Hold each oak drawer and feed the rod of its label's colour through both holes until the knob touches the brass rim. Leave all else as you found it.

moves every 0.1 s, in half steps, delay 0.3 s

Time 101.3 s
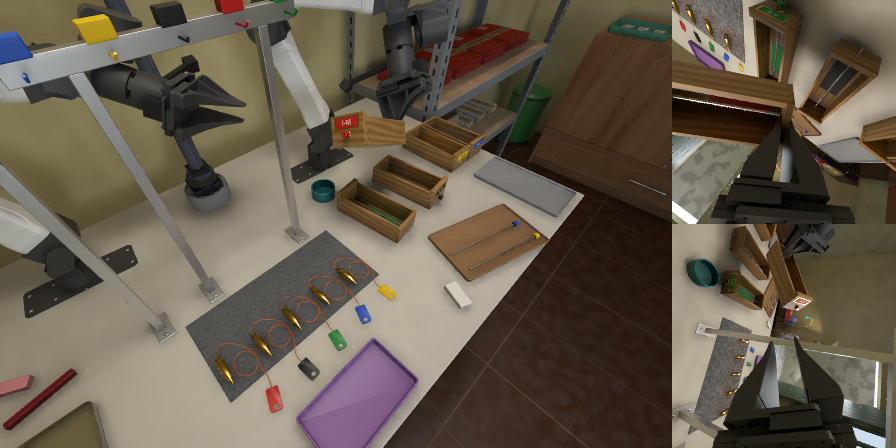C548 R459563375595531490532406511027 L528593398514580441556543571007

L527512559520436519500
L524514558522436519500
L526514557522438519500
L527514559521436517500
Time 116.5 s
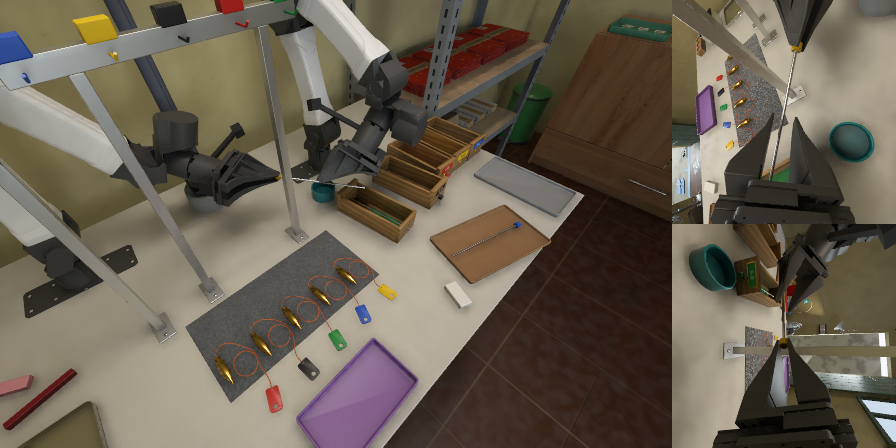C548 R469597373595521477520402497011 L489603374446564446485556581026

R479446498502498499500 L612516614547466481500
R462416498502496499500 L618518619547466481500
R451396501502494499500 L619518625546466477500
R444390499501494502500 L619520631546466479500
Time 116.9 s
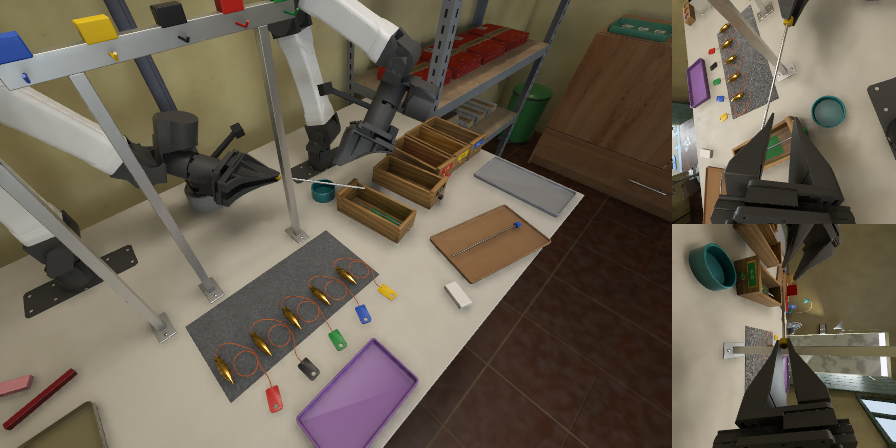C548 R468597373595521477521402497011 L500601385458575449479546586026

R440394494499494504500 L614522635544466480500
R435398491498492507500 L612520635542464480500
R433398490497492505500 L608514634542464480500
R430396488499492504500 L605510631541464483500
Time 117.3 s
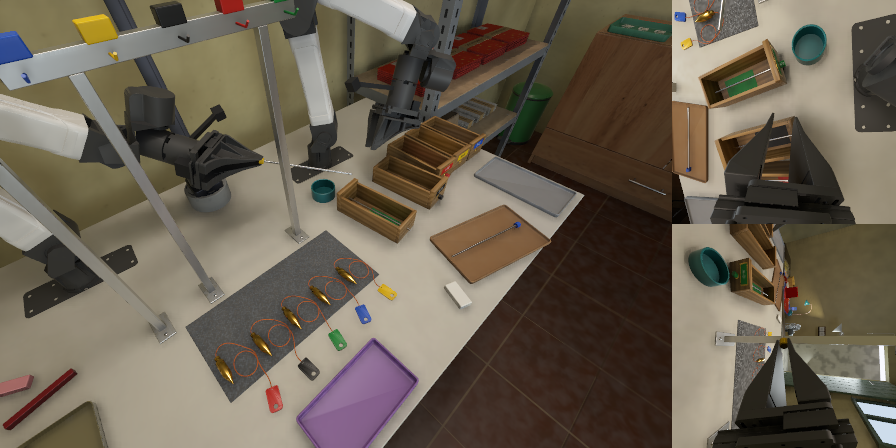C548 R460582373595524481524403500011 L522605408479592467464524590026

R430396488499492504500 L602508628541466483500
R432404488499492502500 L592510616535470484500
R439414490498490501500 L580514600531474485500
R458438497496490501500 L559524577525480491500
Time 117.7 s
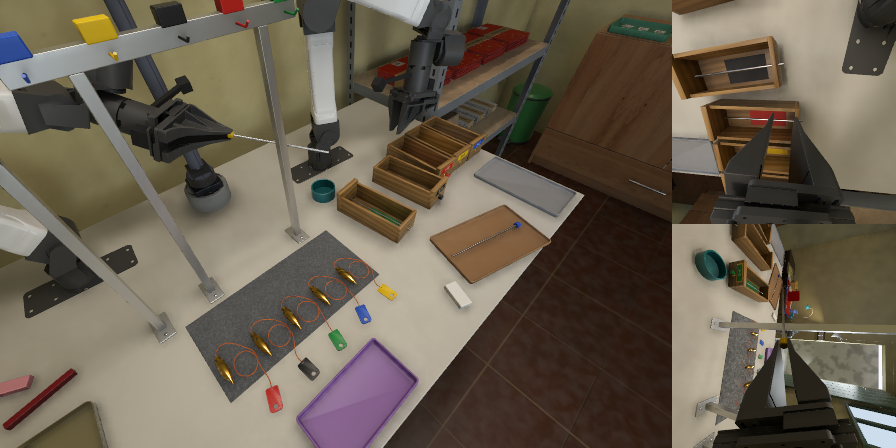C548 R449567372595528485529404504011 L539607429494599487447508585026

R478458504496492501500 L538532556517484495500
L522526533
R497484503500498500500 L512516520506494498500
hold
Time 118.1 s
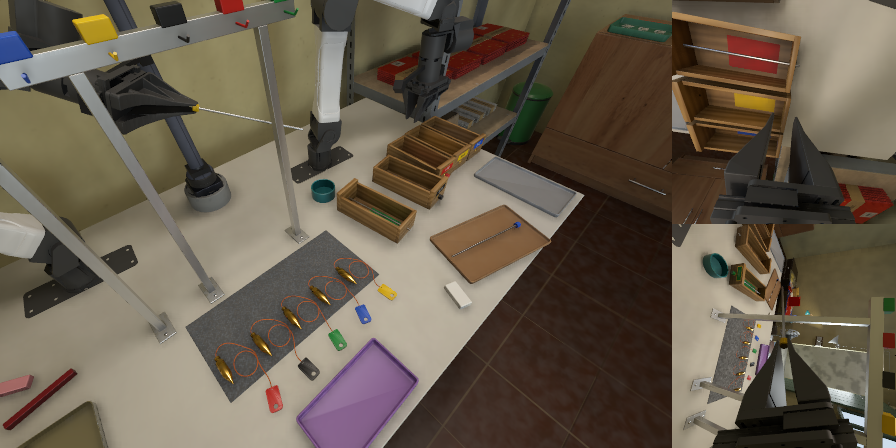C548 R440556371595531491531405509011 L551610445501600504437498577026

hold
R502490501 L501526502
R502490499503500497500 L500544500500500500500
L498558499
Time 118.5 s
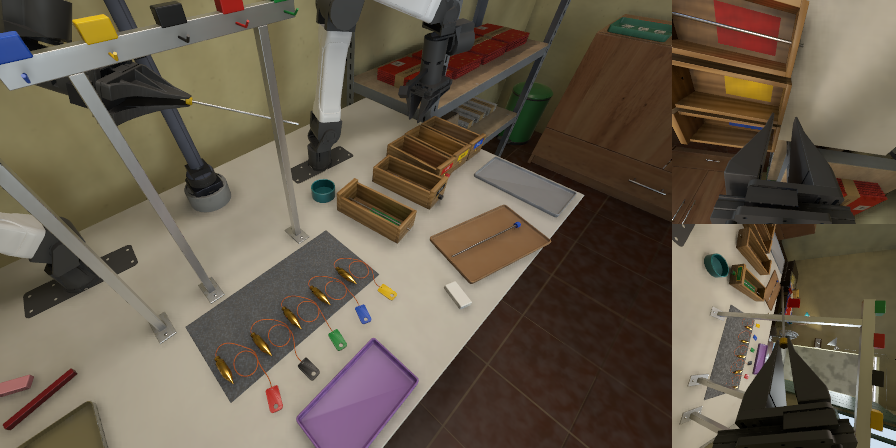C548 R439555371595531491532406510011 L553612448503600507435497576026

L495562497501500502500
R502492499 L496556499
L496546501
L496530501
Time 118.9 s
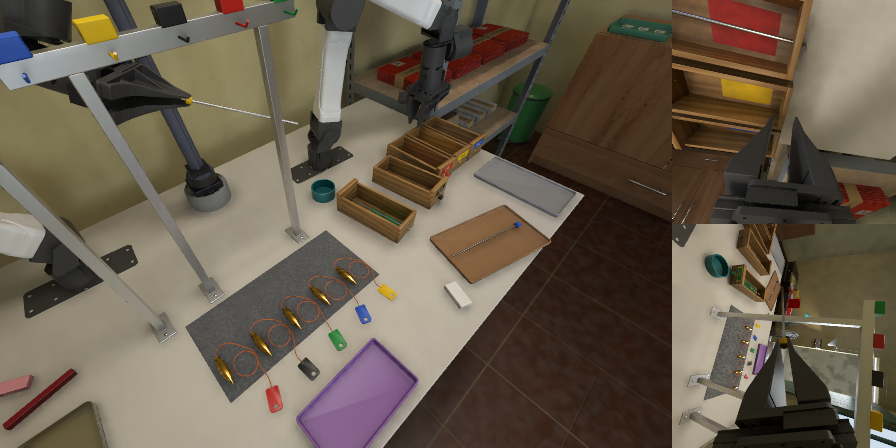C548 R439555371595531491532406510011 L553618447504600507435497576026

L498518499501500502474
L498508499
L500502500500500500500
hold
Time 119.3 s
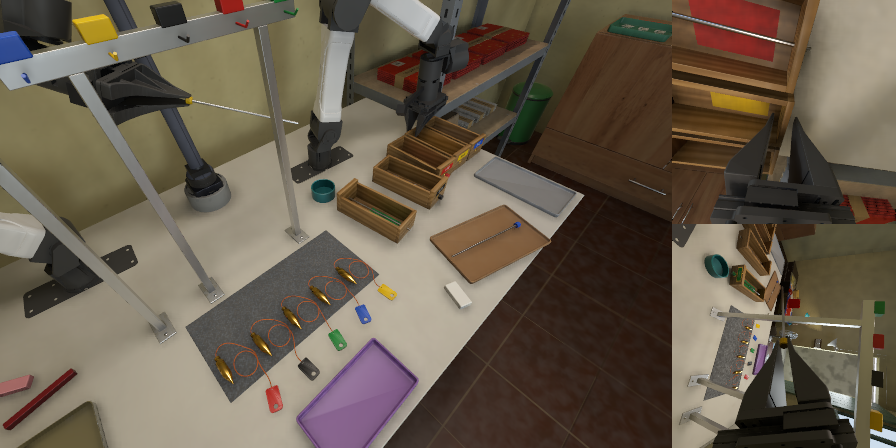C548 R439555371595531491532406510011 L553624447504600507435497576026

L500502500
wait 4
L504466493499502496500
L506430486498506494500
L507394481495512491500
L510374475492518486500
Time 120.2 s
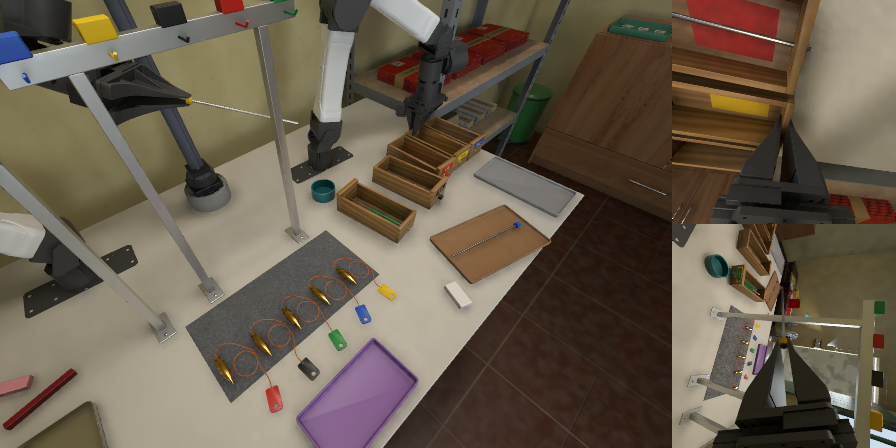C548 R439555371595531491532406510011 L553624447504600507435497576007

L502396456486532479500
L491432436477546477500
L481456424473558476500
L474466422471560477500
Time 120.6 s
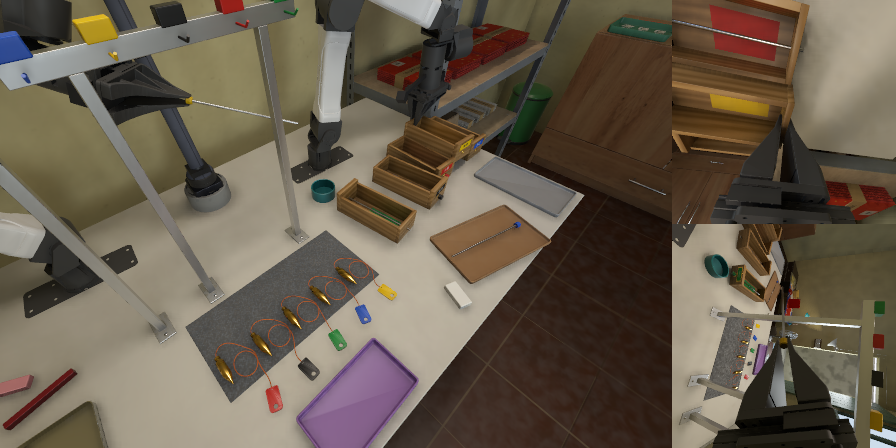C548 R439555371595531491532406510011 L553610445506600505440500580007

L467470420469562477500
L465472418469562477500
L465472418469564477500
L465474418470562475500
